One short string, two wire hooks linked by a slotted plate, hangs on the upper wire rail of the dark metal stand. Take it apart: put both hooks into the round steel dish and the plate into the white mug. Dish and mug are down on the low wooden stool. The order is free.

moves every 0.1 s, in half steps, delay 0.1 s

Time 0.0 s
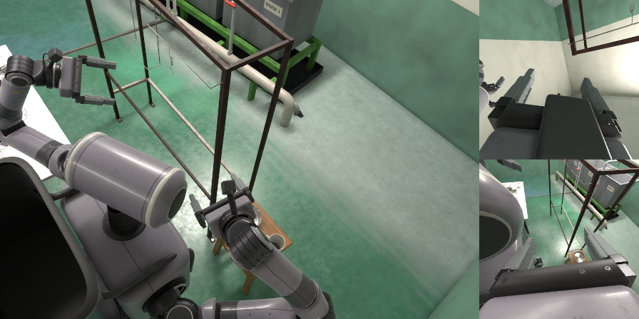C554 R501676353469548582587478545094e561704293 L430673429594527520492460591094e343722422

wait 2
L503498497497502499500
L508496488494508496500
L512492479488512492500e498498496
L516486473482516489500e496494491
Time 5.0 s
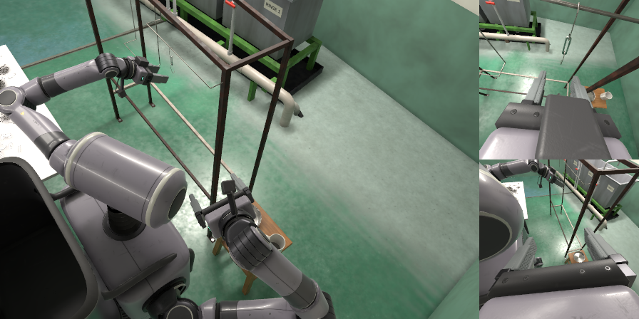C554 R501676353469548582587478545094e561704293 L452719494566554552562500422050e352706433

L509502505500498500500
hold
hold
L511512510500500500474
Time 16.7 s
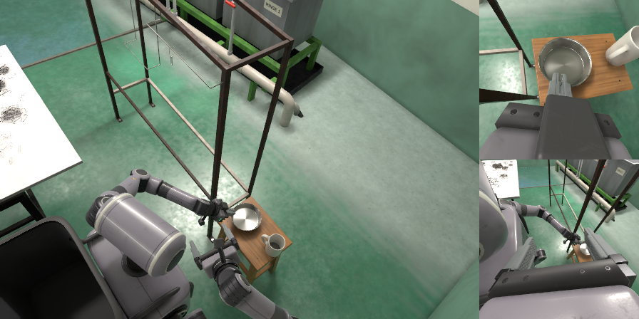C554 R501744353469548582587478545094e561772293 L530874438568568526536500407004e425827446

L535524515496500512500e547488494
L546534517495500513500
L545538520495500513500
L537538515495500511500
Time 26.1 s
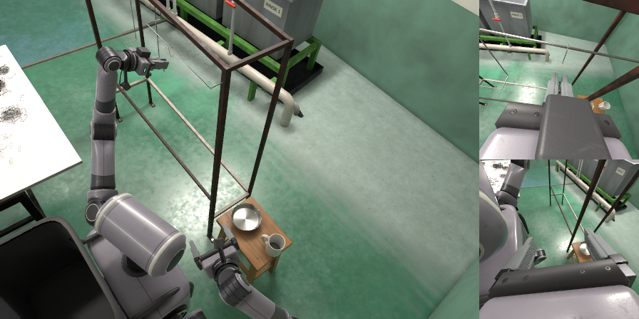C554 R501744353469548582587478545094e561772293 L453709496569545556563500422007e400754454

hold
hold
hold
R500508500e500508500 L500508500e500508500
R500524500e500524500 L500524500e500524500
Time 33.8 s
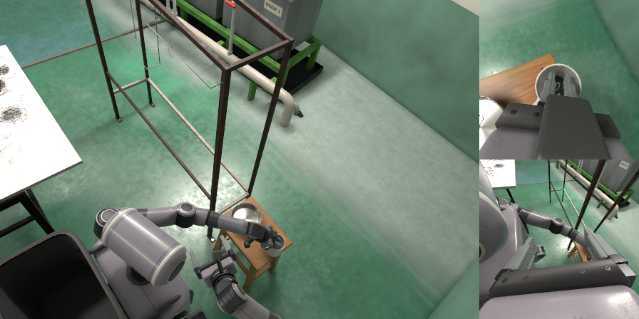C554 R501765353469548582587478545094e561794293 L584877404567574507510500401014e477829410

L501500502
hold
L500500500
hold
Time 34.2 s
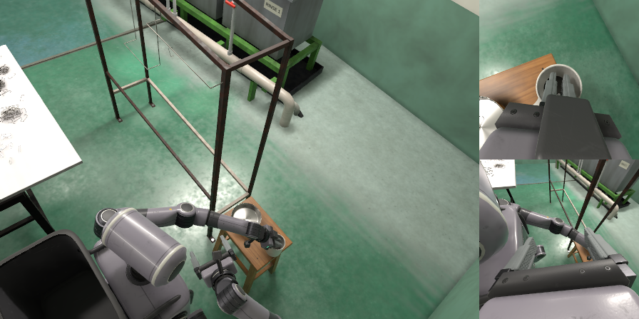C554 R501765354469548582587479545094e561794293 L584877404567574507510500401013e477829410

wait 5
L500502500
hold
hold
hold
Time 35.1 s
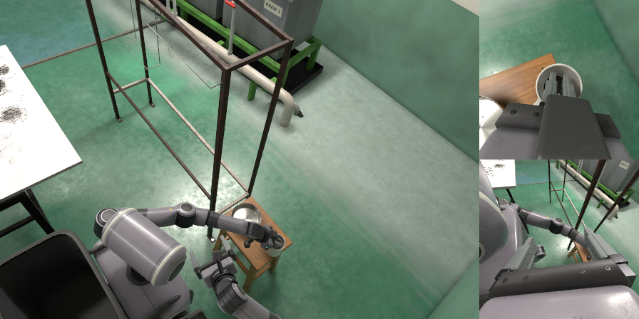C554 R501765354469548582587479545094e561794293 L584878404567574507510500401013e477829410

L492476498e494488523
L482450498500500500537e486482546
L461430500e472478573
L442426501499500498500
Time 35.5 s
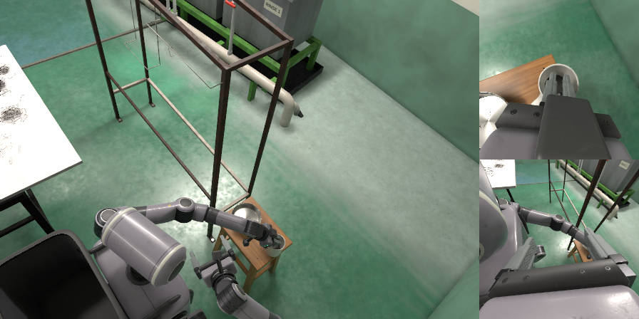C554 R501765353469548582587478545094e561794293 L582871404567574507510500401013e475827414

L429418510501500497500
L425416518501498494500
L425414522502498492500
L425416525500496490500
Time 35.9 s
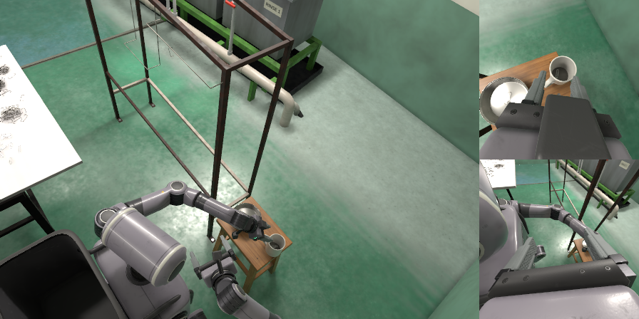C554 R501765353469548582587479545094e561794293 L567854406569572508511500401050e466823432

L424414528501496487500e441472563
L424416528501494487500
L424416531501494487500
L423420534501492487500
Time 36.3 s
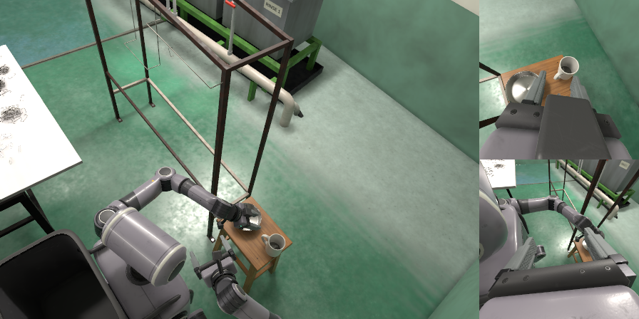C554 R501765353469548582587478545094e561794292 L551836412575565511515500401050e454818445

L421418537502492489500
L421420537503490491500
L422422539503490493500
L422422542499490496500e437458529
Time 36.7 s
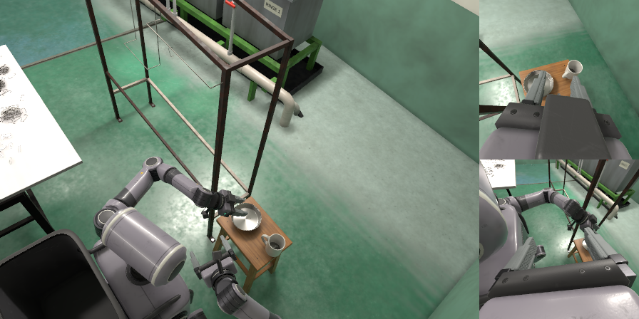C554 R501765353469548582587479545094e561794292 L535820419579559517521500402050e441813454

L421424545499490498500
L420424546500488500500
L421426547500488500500
L419428549500488500500
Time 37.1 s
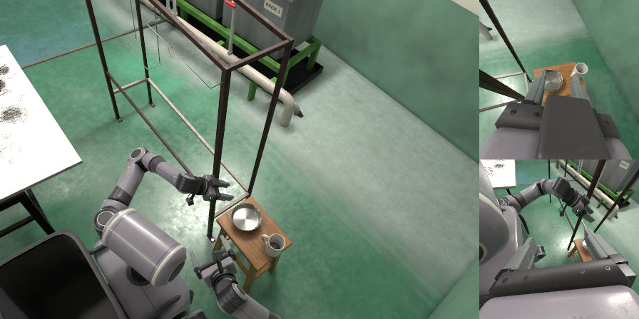C554 R501765353469548582587479545094e561794293 L518805428579557523528500404050e428805459

L419430551500488500500
L420428553500488500500
L421428555498488501500
L424430555499488503500
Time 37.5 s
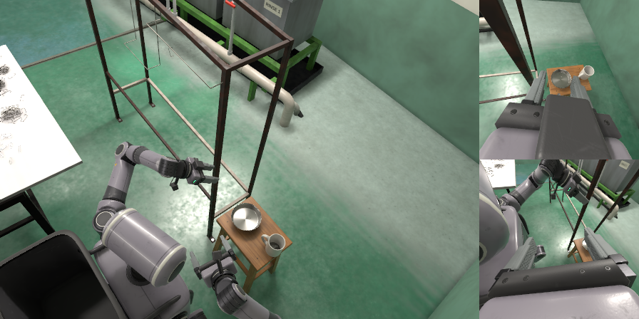C554 R501765354469548582587479545094e561794293 L502790439577557529536500407050e415800461

L423430558501486502500e446470496
L425430557500486500500
L426430558500488500500
L427432560500488500500
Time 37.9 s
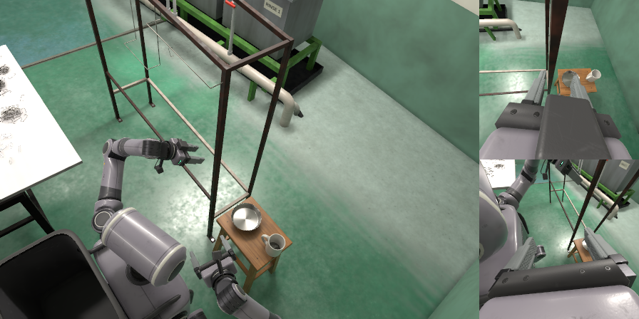C554 R501765353469548582587478545094e561793292 L486775451573557536544500410050e403794460

L428432562500488500500
L430430563500486500500
L433430566502488499500
L436428566503488498500e482468488
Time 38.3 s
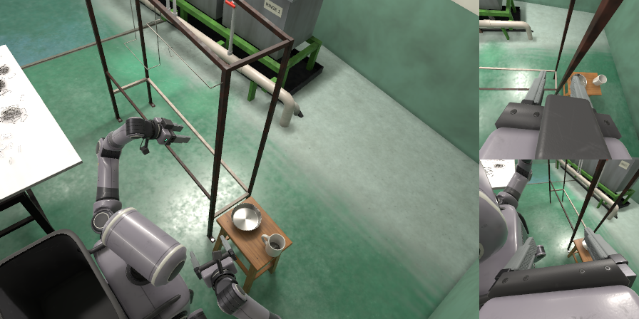C554 R501765354469548582587479545094e561794292 L471761464570557542552500415050e398791459

L440426571504488495500e481464486
L442422571505488494500e491462487
L451420573506490491500e504462488
L459418575508490490500
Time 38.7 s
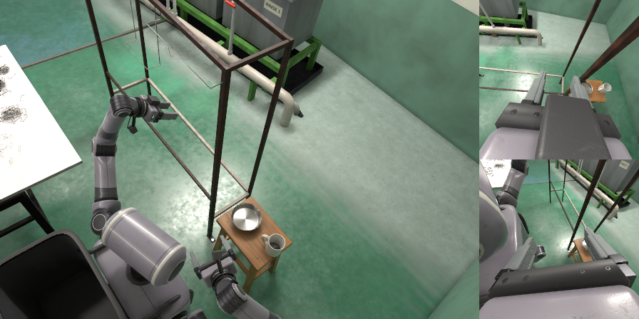C554 R501765354469548582587478545094e561794293 L459745478569554549558500419050e395784456

L472420573509492492500
L483424567509494492500
L493438553507494493500
L497456538
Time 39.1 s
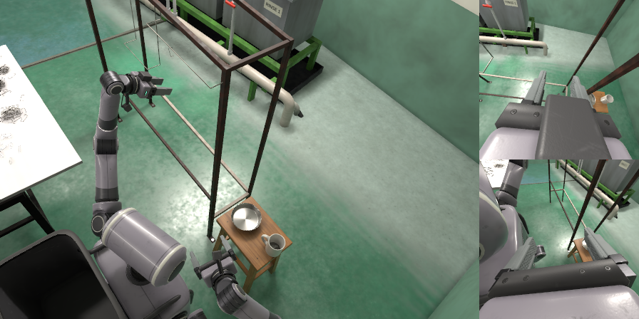C554 R501765354469548582587479545094e561794293 L453729493570547554561499421050e399774453

L502476520
hold
hold
hold
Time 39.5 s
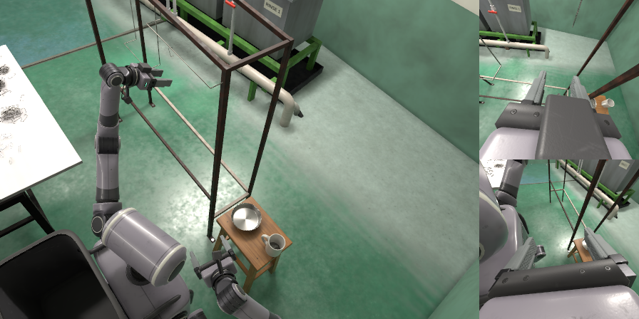C554 R501765354469548582587478545094e561794293 L453725496569546555562500422050e402769450

R500496500 L500496500
R500484500e500484500 L500484500e497484499
R500468500e500468500 L500466500e497468499
R500454500e500454500 L500452500e500452500
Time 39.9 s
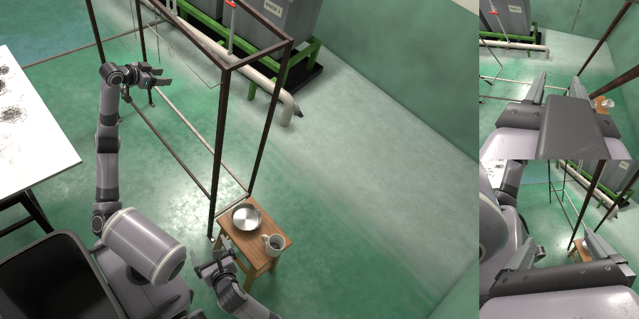C554 R501763354469548582587479545094e561792293 L453722497569546556563500422050e402768450

R500446500e499448503 L500444500e504446495
R500448500e499448503 L500448500e504448495
R500454500e498454501 L500454500e502454499
R500458500e500458500 L501458502e500458500
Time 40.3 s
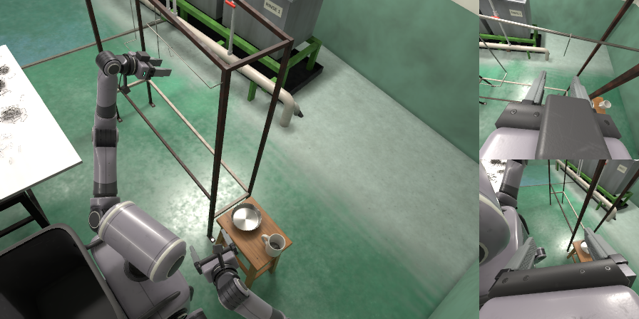C554 R501752353469548582586478545094e561782293 L453712496569546556563500422050e403757450

R500456500e500458500 L502458499e498458501
R500462500e502462499 L500462500e496464505
R500476500e502472496 L498476501e494476509
hold
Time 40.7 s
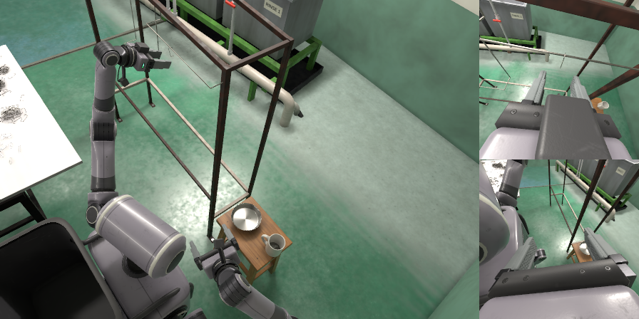C554 R501744354469548582587478545094e561773293 L453703497569546556563500422050e402748450

hold
hold
hold
R500498500
L505502504500500500474
